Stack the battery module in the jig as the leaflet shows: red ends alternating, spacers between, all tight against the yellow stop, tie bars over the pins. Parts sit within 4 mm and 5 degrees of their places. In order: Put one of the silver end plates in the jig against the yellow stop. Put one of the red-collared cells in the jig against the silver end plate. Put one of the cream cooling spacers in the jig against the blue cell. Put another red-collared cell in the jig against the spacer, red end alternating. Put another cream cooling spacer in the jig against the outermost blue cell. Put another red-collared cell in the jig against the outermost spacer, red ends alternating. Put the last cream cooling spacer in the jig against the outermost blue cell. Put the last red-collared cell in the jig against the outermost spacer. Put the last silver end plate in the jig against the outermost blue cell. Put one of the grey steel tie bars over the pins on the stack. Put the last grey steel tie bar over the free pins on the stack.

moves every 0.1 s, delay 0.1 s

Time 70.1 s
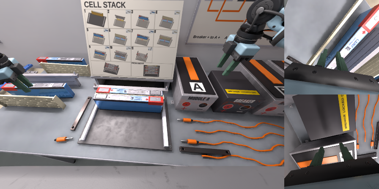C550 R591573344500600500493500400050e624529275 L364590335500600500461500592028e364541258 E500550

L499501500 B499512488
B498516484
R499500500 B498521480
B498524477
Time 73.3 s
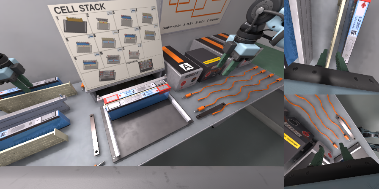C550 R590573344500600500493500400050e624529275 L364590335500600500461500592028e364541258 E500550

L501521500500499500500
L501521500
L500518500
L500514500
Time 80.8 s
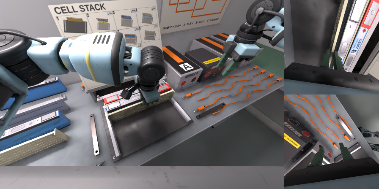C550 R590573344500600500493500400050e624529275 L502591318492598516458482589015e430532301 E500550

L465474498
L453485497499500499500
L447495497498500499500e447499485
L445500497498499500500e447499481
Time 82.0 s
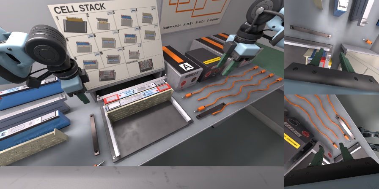C550 R590573344500600500493500400050e624529275 L439583317495599510457489590052e377531275 E500550

L447502507498499499500
L447502508498499500500
L447502509498500500500
L447501510498500499500e488502479
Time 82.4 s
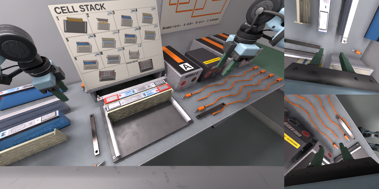C550 R590573344500600500493500400050e624529275 L416584320497600506456493590052e366535261 E500550

L447501512
L447501513499499500500
L448501514498499500500
L448501516498500500500
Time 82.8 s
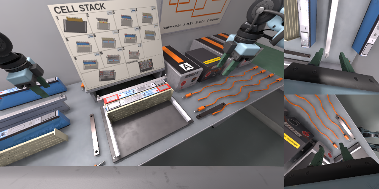C550 R590573344500600500493500400050e624529275 L393584325498600504456496589052e362537254 E500550

L448502517498500500500
L449502517e503498506
L450502518499499500500e506496512
L450502520
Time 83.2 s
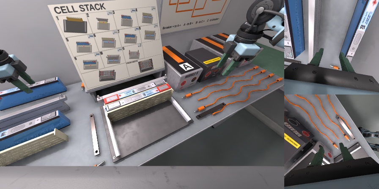C550 R590573344500600500493500400050e624529275 L371585332500600501455499589052e363538255 E500550

L451504520499500500500
L457508518
L465512516
L477516511
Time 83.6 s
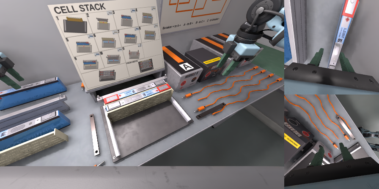C550 R590573344500600500493500400050e624529275 L353586339501600499455501589052e368537263 E500550

L489517506
L496511503
hold
hold
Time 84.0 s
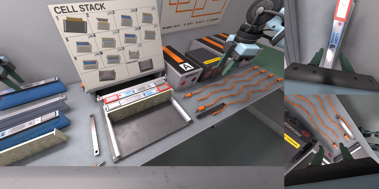C550 R590573344500600500493500400050e624529275 L346593341500600499455501589052e371540269 E500550

hold
hold
L501510499500499500500
L501520499
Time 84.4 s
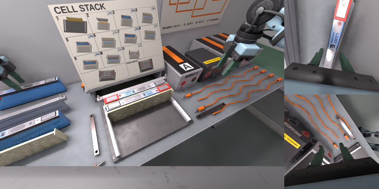C550 R590573344500600500493500400050e624529275 L346593342500600500455500589052e371540269 E500550

L501523499500499500500
L500518500
L500511500
hold
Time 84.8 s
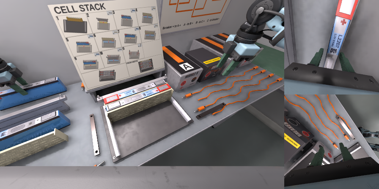C550 R590573344500600500493500400050e624529275 L347601341500600500454500589052e371543268 E500550

hold
L500500500500500500460
L500500500500500500460
L500500500500500500460
L500500500500500500463
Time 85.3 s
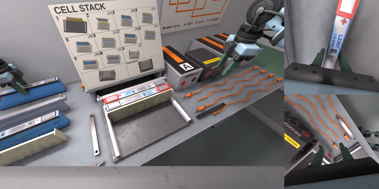C550 R590573344500600500493500400050e624529275 L347602342500600500454500589044e371544268 E500550

hold
hold
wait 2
L500487500e500492500
L500473499e500484498
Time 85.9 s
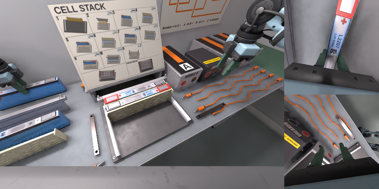C550 R590573344500600500493500400050e624529275 L347602341500600500454500589032e371544268 E500550

L504454495e495481493
L510441490e492479486
L517439479e486483474
L521444471502500500500e481486465
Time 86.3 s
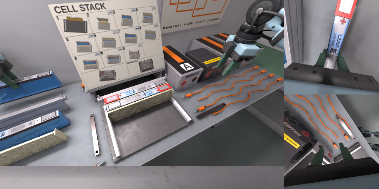C550 R591573344500600499493499400050e624529275 L348589339500600499454501589032e369538265 E500550

L526461463501501500500e479495459
L528468460502501500500e483498459
L531474458502501500500e484503460
L533477457502501500500e488506463
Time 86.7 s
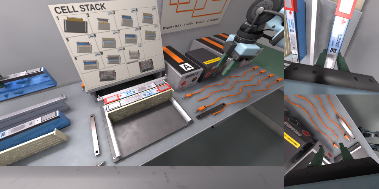C550 R591573344500600500493500400050e624529275 L360572322499600501454498589032e361535248 E500550

L537479460502501500500e491505468
L540481463502501500500e494504474
L544482468e496502482
L547483472502502501500e498500490
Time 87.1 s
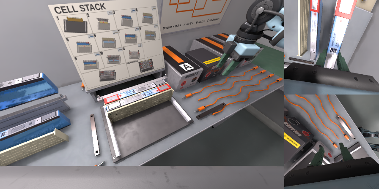C550 R591573344500600500493500400050e624529275 L373567307498600504454496589032e356538234 E500550

L551484478e500497499
L553486482502501501500e501494508
L554487487502501501500e504489516
L555488492502502501500
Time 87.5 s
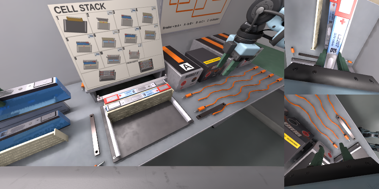C550 R591573344500600500493500400050e624529275 L393564297497600506454494589032e356537233 E500550

L556489496502502501500
L556491499502502500500
L556492503503501500500
L557492505503501501500e524475544
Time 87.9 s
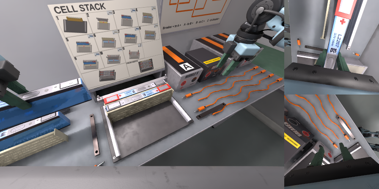C550 R591573344500600500493500400050e624529275 L419562295496600508456491589032e360531245 E500550

L557492507e528475545
L556492508502502501500e533477545
L556493509e537480544
L556493509503501500500e542480541
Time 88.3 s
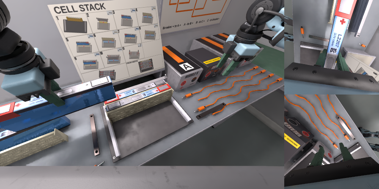C550 R590573344500600500493500400050e624529275 L442562298494599511457487589032e372522264 E500550

L556494508503501500500e544482537
L557493508503501501500e548483535
L557493509e551484531
L556493509502501500500e552486526
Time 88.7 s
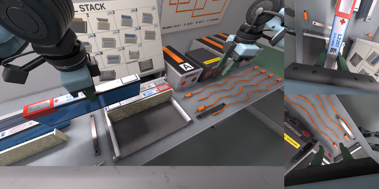C550 R591573344500600500493500400050e624529275 L465562302493599514457484589032e391515281 E500550

L556493508503501500500e554488522
L556493507e553490518
L556497508502501500500e555493515
L554503508502501500500e554497512
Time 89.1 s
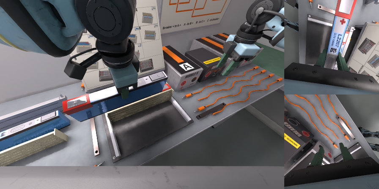C550 R590573344500600500493500400050e624529275 L488562305492598516458482589032e413511291 E500550

L546517506502501500500e546505510
L536529505e536512509
L521539503501500500500e523519509
L509541501e513522508
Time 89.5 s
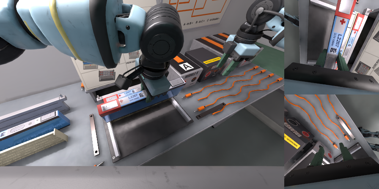C550 R590573344500600500493500400050e623529275 L506574308492598517459481589032e432514297 E500550

L502537499e505519506
L501525498e504512504
L501509499e503503500
Le501500500
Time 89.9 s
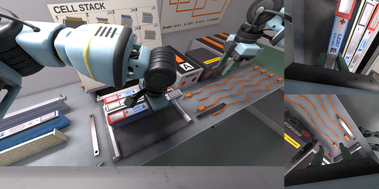C550 R590573344500600500493500400050e624529275 L507590308492598517459481589032e435523299 E500550

hold
hold
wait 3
L501493498
hold
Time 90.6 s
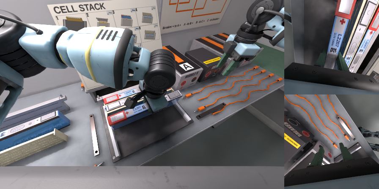C550 R590573344500600500493500400050e624529275 L507590308492598517459481589032e435524300 E500550

hold
L500493499
hold
L500493501
L499495503502499502500e503496499
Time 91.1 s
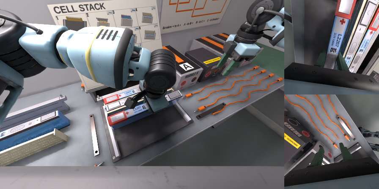C550 R590573344500600500493500400050e624529275 L507590308492598517459481589032e435524300 E500550

L499499504e504497500
L499505503e502498499
L499507502
L499505502
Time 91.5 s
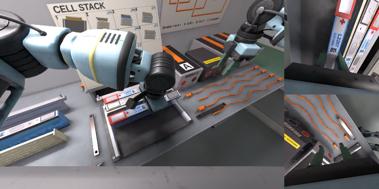C550 R590573344500600500493500400050e624529275 L507593310490598518458479589032e436524300 E500550

L498502502
L498496504
L497495506
L497497505
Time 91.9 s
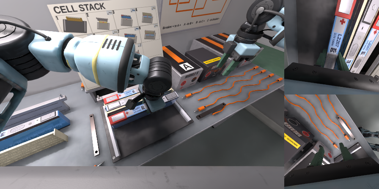C550 R590573344500600500493500400050e624529275 L506596312490598518458479589032e436526300 E500550

L498497503
hold
hold
hold
L500500499502500501514
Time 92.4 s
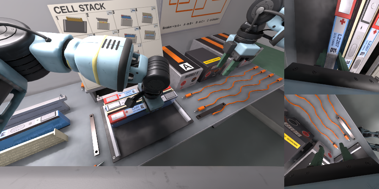C550 R590573344500600500493500400050e624529275 L505597313491598517458480589032e435527300 E500550

L501497497502500501506
L501491496
L501484497
L499475498
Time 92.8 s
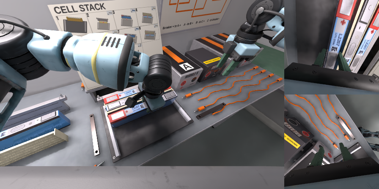C550 R590573344500600500493500400050e624529275 L506594312490598519458479588038e435526300 E500550

L494469499500500500490
L477471498e476481493
L460479497499500499500
L450491495498500499500
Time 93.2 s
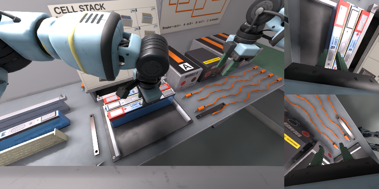C550 R590573345500600500493500400050e623529276 L499582312490598519458479588028e430520299 E500550

L446501494497500499500
L445505492497500499500e445506483
L445505490497499499500e446505478
L445505488497499499500e446509474
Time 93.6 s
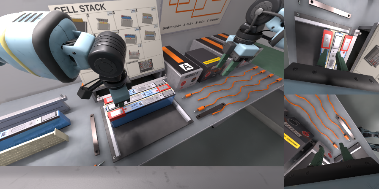C550 R590573344500600500493500400050e624529275 L476583309493599515458483589028e407520293 E500550

L445506487497500499500e447510469
L446506485497500499500
L447507483496500499500
L448506482496500499500
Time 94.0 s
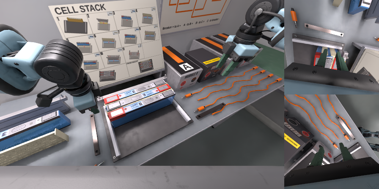C550 R590573345500600500493500400050e624529276 L453585303495599511457488590028e384525280 E500550

L448506481497499499500
L449505479497499499500
L450506477497500499500
L450506476497500499500
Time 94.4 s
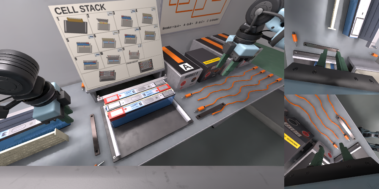C550 R590573345500600500493500400050e624529276 L430588294497600506457493590028e365532258 E500550

L450506475497500499500
L451505474497499499500
L452505473497499499500
L453506472e498523436
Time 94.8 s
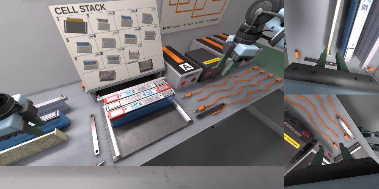C550 R590573345500600500493500400050e624529276 L409591283499600502456498590028e355541231 E500550

L454506472498500500500e502525441
L459505474
L464504477
L471503482
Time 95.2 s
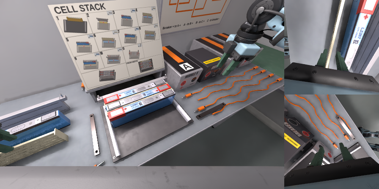C550 R590572344500600500493500400050e624529275 L392592273500600500456500590028e356550205 E500550

L479502487
L489501493500500500500
hold
hold
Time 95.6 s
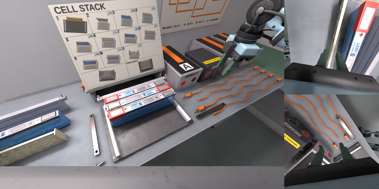C550 R590573344500600500493500400050e624529275 L382593266500600500456500590028e359553194 E500550

hold
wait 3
L500501501
hold
hold
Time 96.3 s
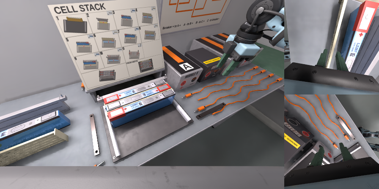C550 R590573344500600500493500400050e624529275 L382593267500600500456500590028e358553195 E500550

hold
L499509501
L499518502500499500500
L499520501e501503498
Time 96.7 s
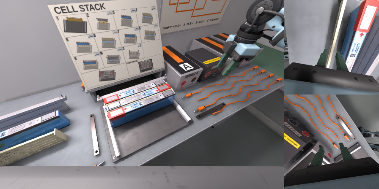C550 R590573344500600500493500400050e624529275 L382596267500600500456500590028e358553195 E500550

L500517500
L500510500
hold
hold
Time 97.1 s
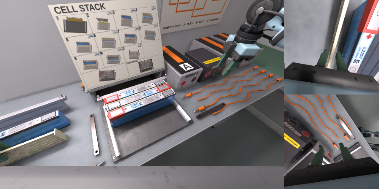C550 R590573344500600500493500400050e624529275 L382602267500600500455500589028e359553194 E500550

L500500500500500500472
hold
hold
hold
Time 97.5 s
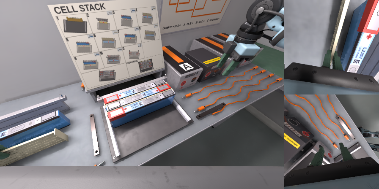C550 R590573344500600500493500400050e624529275 L382602267500600500455500589008e359553194 E500550

hold
hold
L500486500
L501471500
L505458502
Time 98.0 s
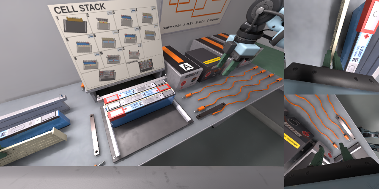C550 R590573344500600500493500400050e624529275 L382598267500600500455500589008e359553194 E500550

L511451503e493485519
L523453507e491480529
L535460510
L545470513
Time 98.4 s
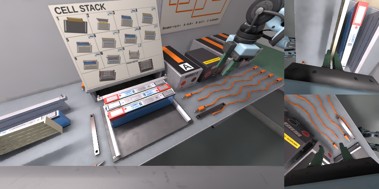C550 R590573345500600500493500400050e624529276 L389579270500600500455500589008e356549202 E500550

L550479514
L553487515500500500500
L554492515
L555496516501501500500
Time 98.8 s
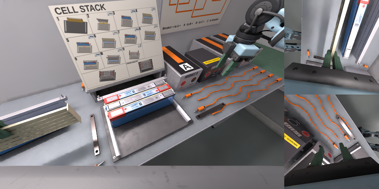C550 R590573345500600500493500400050e624529276 L411571276499600500455499589008e355540224 E500550

L555498516502501501500e519478564
L556499516503501501500e524477563
L555498516504500501500e532477561
L556498517504500501500e538477559
